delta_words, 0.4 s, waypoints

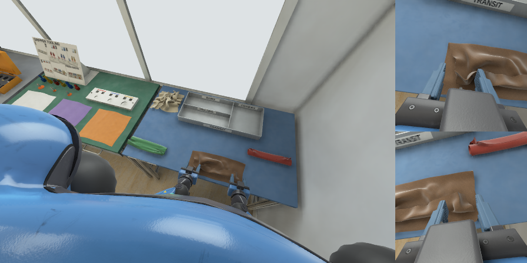R 217 824 192, 23 63 75, 96 0 -29, 54. L -24 824 266, 23 63 75, 96 0 -29, 57. Base. Camera 896, 0 86 51, 100 0 0

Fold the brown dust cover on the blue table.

R left 3 up 7 away 22 tipnear 14 tipleft 4 open 11 L right 21 up 7 away 15 tipnear 14 tipleft 4 open 8 B500500500
